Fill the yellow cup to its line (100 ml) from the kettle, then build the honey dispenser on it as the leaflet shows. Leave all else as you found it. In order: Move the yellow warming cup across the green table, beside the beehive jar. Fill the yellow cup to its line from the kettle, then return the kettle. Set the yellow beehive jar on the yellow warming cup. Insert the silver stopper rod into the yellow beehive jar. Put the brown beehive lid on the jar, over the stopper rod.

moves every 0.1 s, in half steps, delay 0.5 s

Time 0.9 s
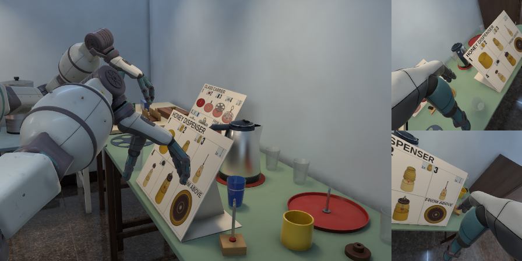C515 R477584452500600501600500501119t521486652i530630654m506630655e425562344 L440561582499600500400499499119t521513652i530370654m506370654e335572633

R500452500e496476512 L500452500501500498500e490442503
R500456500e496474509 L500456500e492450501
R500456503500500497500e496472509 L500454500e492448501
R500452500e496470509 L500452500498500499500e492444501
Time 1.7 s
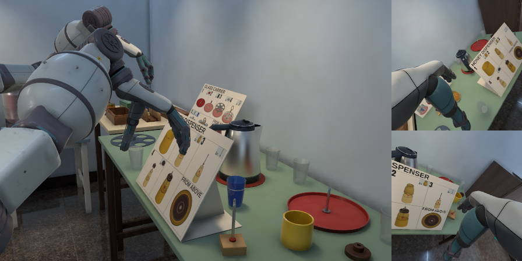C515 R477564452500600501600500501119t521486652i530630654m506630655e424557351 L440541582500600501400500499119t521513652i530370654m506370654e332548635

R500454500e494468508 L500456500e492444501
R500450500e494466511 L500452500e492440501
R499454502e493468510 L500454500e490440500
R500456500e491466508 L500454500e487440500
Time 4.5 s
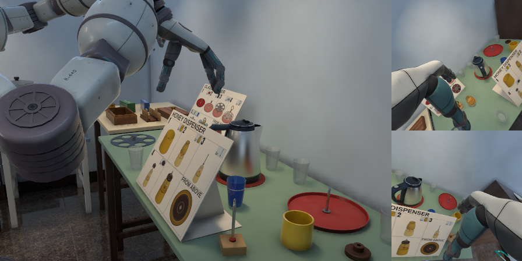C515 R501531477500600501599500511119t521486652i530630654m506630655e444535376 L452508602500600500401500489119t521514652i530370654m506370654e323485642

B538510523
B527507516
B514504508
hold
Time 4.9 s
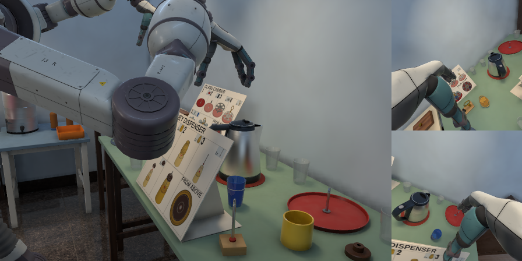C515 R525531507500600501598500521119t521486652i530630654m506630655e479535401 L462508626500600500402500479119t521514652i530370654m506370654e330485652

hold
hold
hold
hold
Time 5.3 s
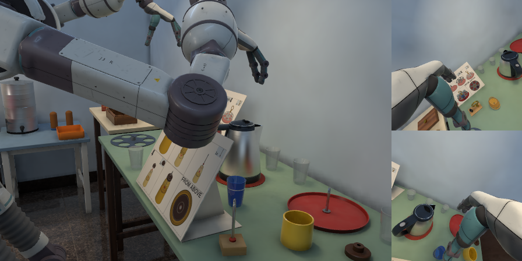C515 R537532524499600500596501527119t521486652i530630654m506630655e500535418 L467509639499600500404499473119t521514652i530370654m506370654e333485658

hold
hold
hold
hold
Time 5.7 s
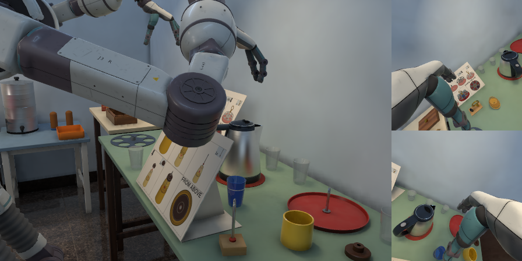C515 R536531523500600501596500527119t521486652i530630654m506630655e501535419 L466508639500600500404500473119t521514652i530370654m506370654e334485658

hold
R508512489t500502501i500498501m500498500e498490473
R516528472t500505501i500495501m500495500e495482446
R527544448t500504501i500496501e485494426
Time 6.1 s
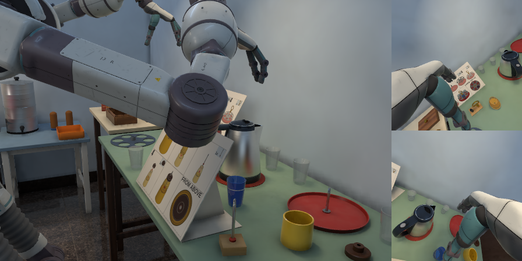C515 R537531524500600501596500527119t521486652i530630654m506630655e501535419 L467508639499600500404499473119t521514652i530370654m506370654e334485659

R534558431t500504501m500499500e473516420
R541564421t500507502i500497501m500499500
R544570418500500500500t500501500i500499500m500498500
R544574418
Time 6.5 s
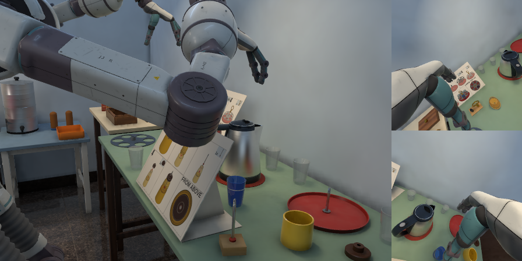C515 R537532523500600500596500527119t521488652i530628654m506629654e501534417 L467508639499600500404500473119t521514652i530370654m506370654e334485659

R544574418
R544574418e450528430
R542574417
R542574417
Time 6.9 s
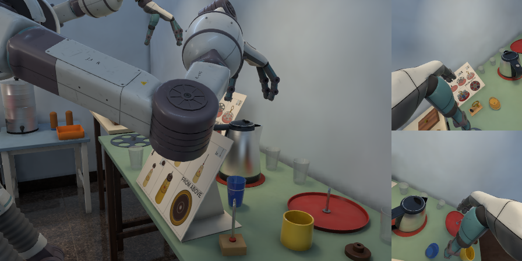C515 R544544509500600500596500527110t522494654i530624655m506626654e496536402 L467508639500600500404500473119t521514652i530370654m506370654e334485659

R542574417
R544572418
R544572418
R544574418500500500500
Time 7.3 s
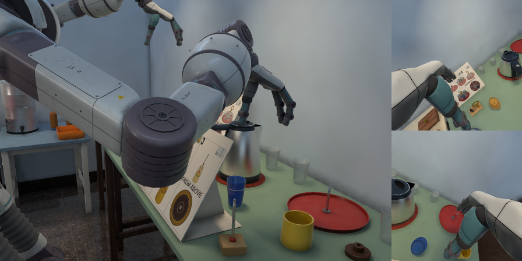C515 R553559492500600500596500527111t522492653i530624655m506624654e487541386 L467508639500600500404500473119t521514652i530370654m506370654e334485659

R541574421
R538572426e471498466
R533570435
R524566451
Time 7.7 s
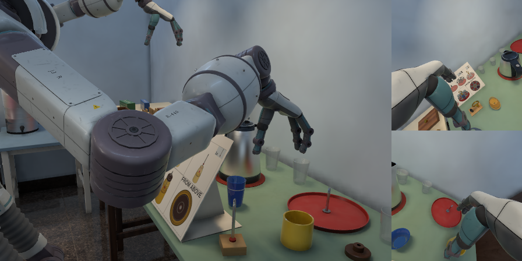C515 R562574474500600500596500527112t522492653i530624655m506624654e477544374 L467508639500600500404500473119t521514652i530370654m506370654e334485659

R515566466
R510556483
R505546494
R501526498
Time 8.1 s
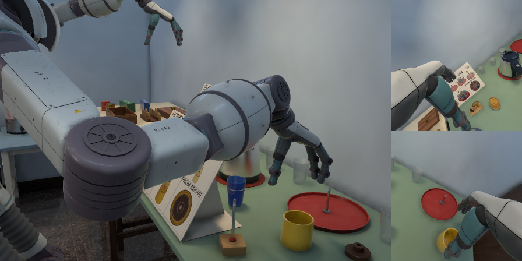C515 R570589458499600500596501527112t522492653i530624655m506624654e470545366 L467508639500600500404500473119t521514652i530370654m506370654e334485659

hold
hold
hold
R496514502t500502500i500499500m500498500
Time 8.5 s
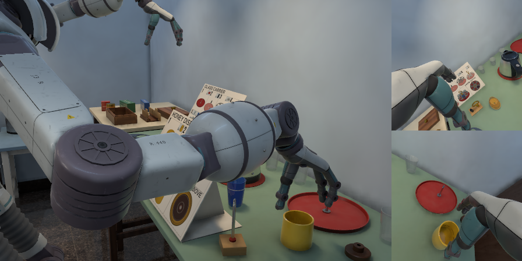C515 R573602452500600500596501527112t522492653i530624655m506624654e467547364 L467508639500600500404500473119t521514652i530370654m506370654e334485659

R493528502t500503501m500499500
R490544503t500507501i500496501m500498500
R494546501t500501500i500498500
R496544502t500503500
R499534502t500497499i500501499
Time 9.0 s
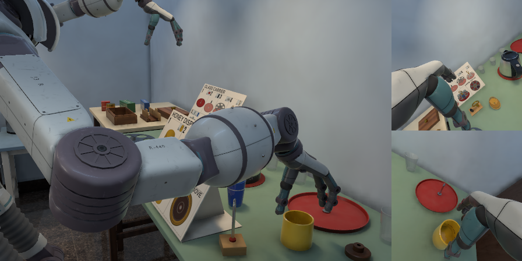C515 R573604452500600500596500527112t522492653i530624655m506624654e466548365 L466508639499600500404500473119t521514652i530370654m506370654e334485659

R500526500e499504502
R500522500
R500512500
hold
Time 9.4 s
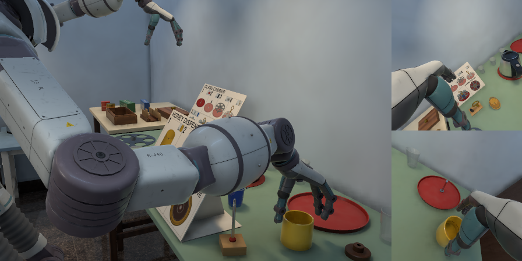C515 R572611452500600500596500527104t522497654i530621655m506622654e465551365 L467508639499600500404500473119t521514652i530370654m506370654e334485659

hold
Rt500503500i500497500m500498500
Rt500506500i500494500m500495500
Ri500494500m500495500
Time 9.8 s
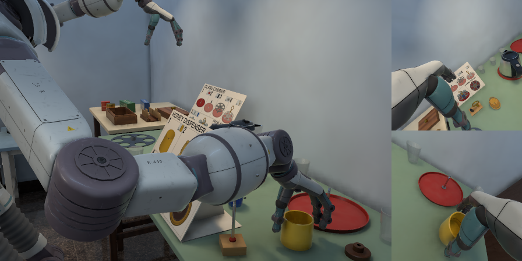C515 R572617452500600500596500527107t522495653i530622654m506622654e465553366 L467508639499600500404500473119t521514652i530370654m506370654e334485659

Rt499506500i500494500m500495500
Rt499506500i500494500m500495500
Rt500506500i500494500m500495500
Rt500505500i500494500m500495500
Rt500501500i500494500m500495500
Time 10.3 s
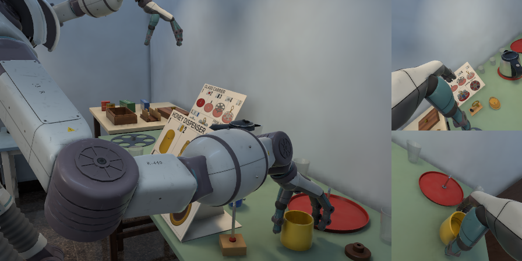C515 R572618453500600500596500527099t522499653i530617654m506619654e465553366 L467508639499600500404500473119t521514652i530370654m506370654e334485659

Rt500499500i500494500m500495500
Rt500499500i500494500m500495500
Ri500494500m500495500
Ri500495500m500495500
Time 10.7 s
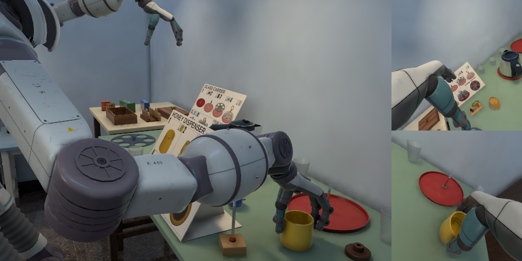C515 R572618453500600500596500527086t521505653i530610654m506613654e465553366 L467508639499600500404500473119t521514652i530370654m506370654e334485659

Ri500495500m500495500
Ri500500501m500495500
Ri500501500m500495500
Rm500495500
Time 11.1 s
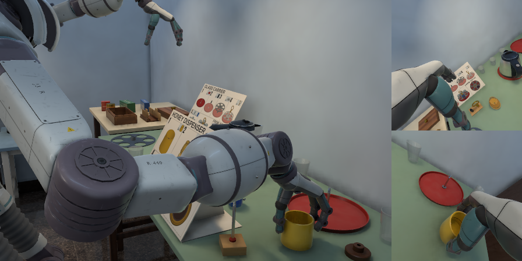C515 R572618453500600500596500527079t522505653i530603654m506607654e465553366 L467508639499600500404500473119t521514652i530370654m506370654e334485659

Rt500505501i500497500m500499500
Rt500511500i500493499m500499499
Rt500517500i500490499m500497499
Rm500496499
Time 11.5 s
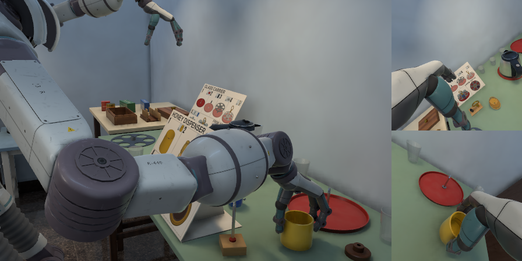C515 R572618453500600500596500527076t521504653i530601655m506601655e465553366 L467508639499600500404500473119t521514652i530370654m506370654e334485659

R501500498t500516500i500490499m500494499
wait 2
Rt501516500
hold
R500498500
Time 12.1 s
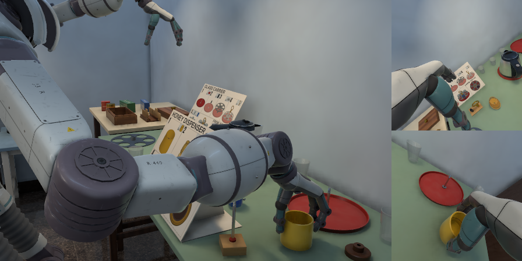C515 R572618452500600500596500527072t521507653i530599654m506600654e465553366 L467508639499600500404500473119t521514652i530370654m506370654e334485659

R500482500
R500460500
R500434500
R500418500
R502406501
R502400501e516462489
R501394506e519460494
R501390516i499495500m500493499e523464502
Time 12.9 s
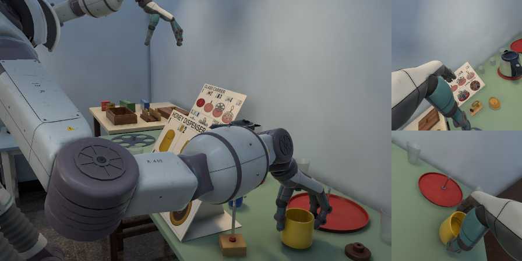C515 R572615452500600500596500527072t521507653i530599654m506600654e465552365 L467508639499600500404499473119t521514652i530370654m506370654e334485659

R504396538e536476522
R506406562500498500500e546486542
R509422584499496502500e555496561
R511428596500494500500e557496570
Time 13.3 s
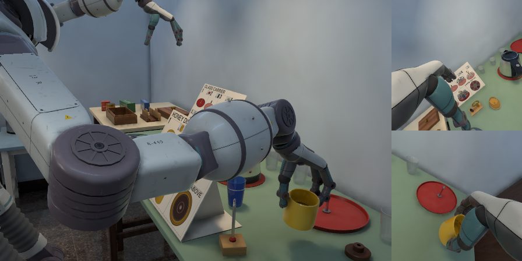C515 R572597452500600500596500527069t522508654i530595654m506601654e467546363 L467508639499600500404499473119t521514652i530370654m506370654e334485659

R509440602499494502500e559498579
R510440600500496500500t499513499e556492582
R509440602500496500500e555488583
R507442600498496499500e551486585
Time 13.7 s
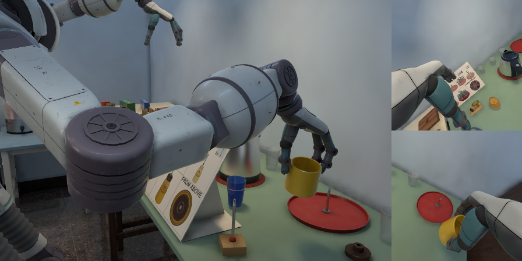C515 R572576459500600500596500528069t522509654i530595655m505601655e473541367 L466508639499600500404499473119t521514652i530370654m506370654e334485659

R505444604498496499500e549484589
R505444604500496500500e544480588
R497450605500494500500e540480587
R490452604e535480586
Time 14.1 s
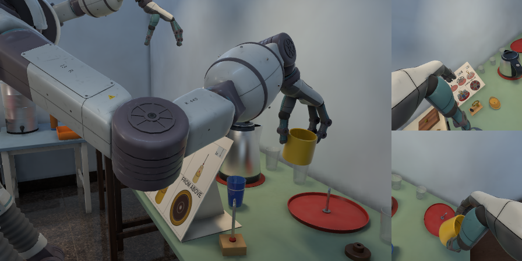C515 R575563479500600500595500531069t522509654i530595655m505601655e485540382 L467508639499600500404499473119t521514652i530370654m506370654e334484658

R481454606500496497500e529480584
R473460607501494498500e525482584
R466466607501492498500e520484580
R458472606500490500500e517486578
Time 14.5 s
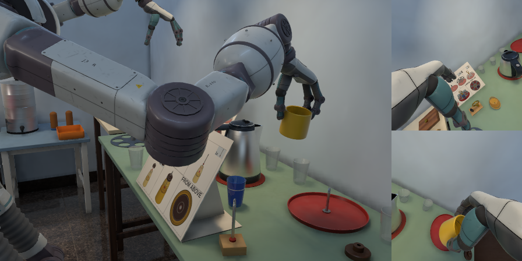C515 R577552500499600500594501534069t522509653i530595655m505601655e495536400 L467508639499600500404499473119t521514652i530370654m506370654e334484658

R451480603498488499500e512488574
R446484599500488500500e507492570
R438488596501490498500e504496568
R432494594501490498500e501500568
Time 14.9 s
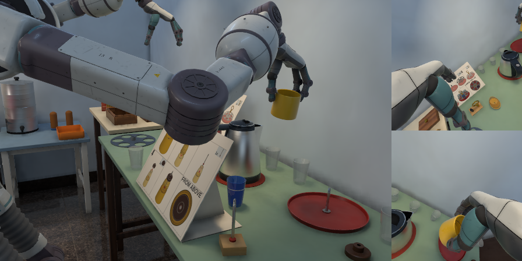C515 R574543522500600500593500537069t522509653i530595655m505601655e502532418 L467508639499600500404499473119t521514652i530370654m506370654e334484658

R429496592500490500500t498513499m502492498e500500567
R429496592500490500500e497498570
R429498592500490500500e495498571
R429498592500490500500e492498571
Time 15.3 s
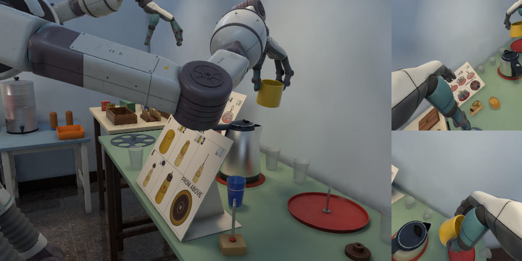C515 R564539544500600500590500544069t522509653i530595655m505601655e505530434 L467508639499600500404499473119t521514652i530370654m506370654e334484658

R427498591502490501500e491496573
R426502589500488500500t501513500m500492499e489498572
R423506587500488500500e486502569
R419512582500490500500e483506567
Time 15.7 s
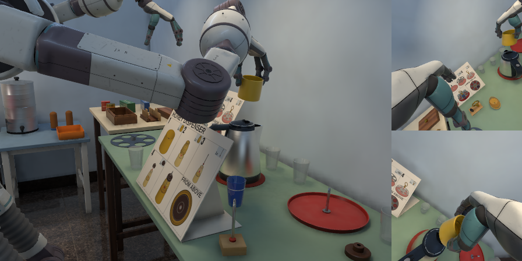C515 R550538563500600500587500550069t520509653i530595655m506601655e505530448 L467508639499600500404499473119t521514652i530370654m506370654e334484658

R415520577500490500500e480510560
R413526570500488500500e478516553
R412534561502490501500e476522549
R412540554503494500500e475526544
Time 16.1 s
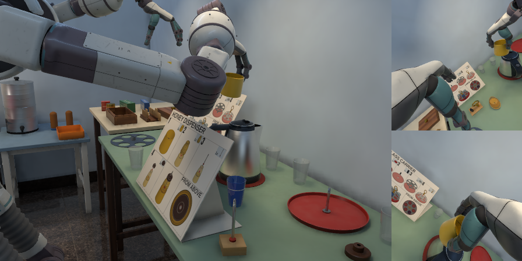C515 R536539582500600500582500557069t520509653i530595655m507601654e503529463 L467508639499600500404499473119t521514652i530370654m506370654e334484658

R411548546501496498500e483512532
R410554540500496500500e500480520
R412560531500496500500e513452510
R412564524500496500500e514442508
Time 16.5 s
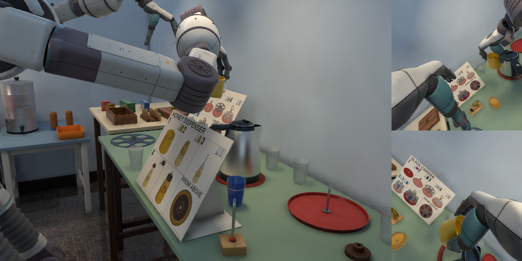C515 R519543599500600499578500563069t521509653i530595655m506601655e499531476 L467508639499600500404499473119t521514652i530370654m506370654e334484658

R412566517502496501500e512438511
R413568513500496503500e502460517
R414570511500496503500e489500524
R414572511499496502500e478532529
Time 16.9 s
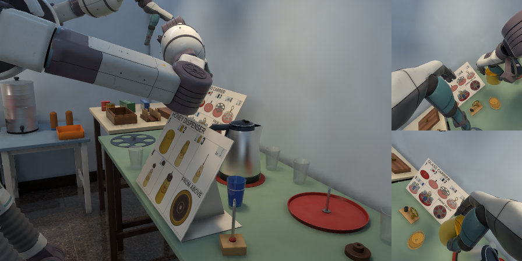C515 R501553609500600500575500566069t521509653i530595655m506601655e496532483 L467508639499600500404499473119t521514652i530370654m506370654e334484658

R414572511500496500500e472550531
R415568514500496500500e464562531
R414570511500496500500e463562530
R419568512500496500500e463556530
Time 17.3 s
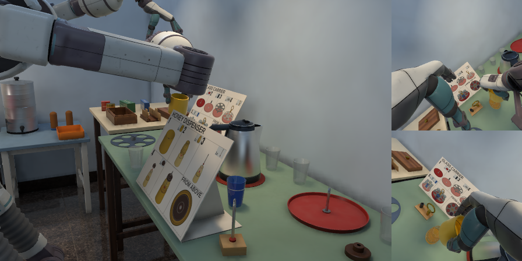C515 R482567613501600500574499568069t521509653i530595655m506601655e498522486 L467508639499600500404499473119t521514652i530370654m506370654e334484658

R430566510500496500500e458572519
R446562509e459574512
R461560506e462568504
R469560504500498500500e460572497
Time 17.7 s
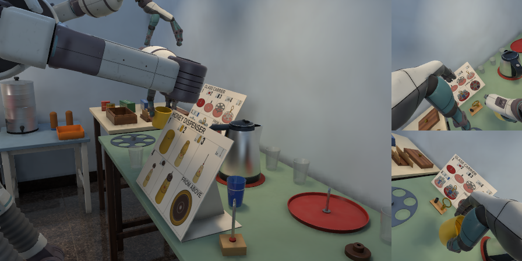C515 R465582616500600500572500570069t521509653i530595655m506601655e492531492 L467508639499600500404499473119t521514652i530370654m506370654e334484658

R479564502e462566491
R486566502e461564489
R494556501e464560485
R497546500
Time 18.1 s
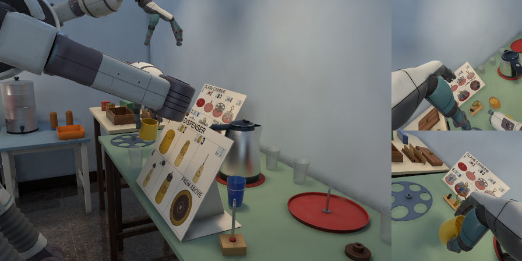C515 R450596618500600500570500571069t521509653i530595655m506601655e484545497 L466508639499600500404499473119t521514652i530370654m506370654e334485659

R500524500
hold
hold
hold
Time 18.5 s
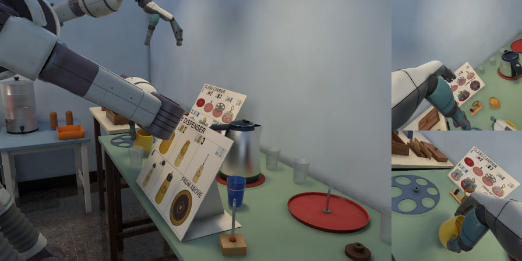C515 R445609619500600499569500572069t521509653i530595655m506601655e476558496 L467508639500600500404500473119t521514652i530370654m506370654e334484658

R501502498
R501506498
R501510498
R500512500
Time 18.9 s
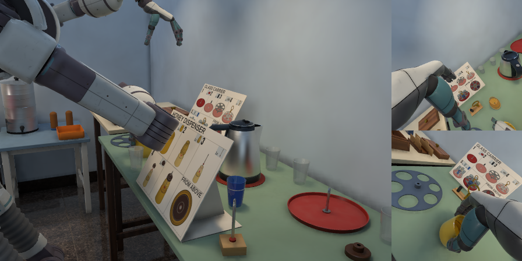C515 R445615619500600500569500572069t521509653i530595655m506601655e472564494 L467508639500600500404500473119t521514652i530370654m506370654e334485659

R500512500
R500496500
R503494500
hold
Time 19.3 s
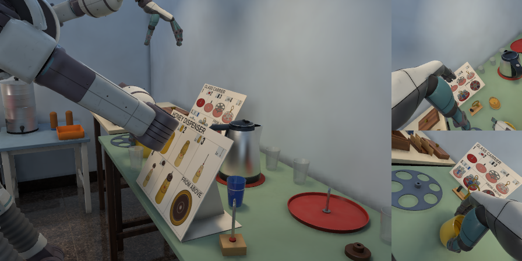C515 R445616619500600500569500572069t521509653i530595655m506601654e472564494 L466508639499600500404500473119t521514652i530370654m506370654e334485659

hold
hold
hold
R499500502t500509500i500497499m500495499
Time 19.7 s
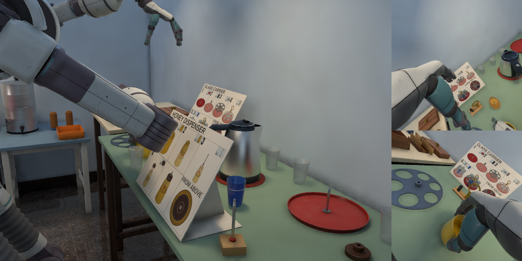C515 R445616619500600500569500572068t521509653i529595655m506601655e472565494 L466508639499600500404500473119t521514652i530370654m506370654e334485659

Rt500502500i500499500m500499500
Rt500499500i500501500m500501500
hold
Rt500499500i500501500m500501500
Rt500499500i500501500m500501500
